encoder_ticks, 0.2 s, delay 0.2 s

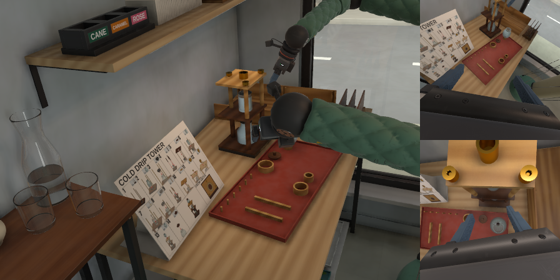R joints 101 45 -102 111 -112 75 -104, 823 -166 314, 46 -5 -88, -9 -100 0, 72. L joints 91 77 -83 95 134 -72 -63, 759 486 431, 17 -75 -64, -97 -22 0, 110. Torso joints 761. Camera 710 1385 927, 21 -85 -49, -98 -20 -9
3192,2555,891,3312,772,2904,865,72,3085,2918,1108,3128,3575,1227,1335,110,761

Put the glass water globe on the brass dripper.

3126,2559,850,3399,597,2939,1076,72,3085,2918,1108,3128,3575,1227,1335,110,761
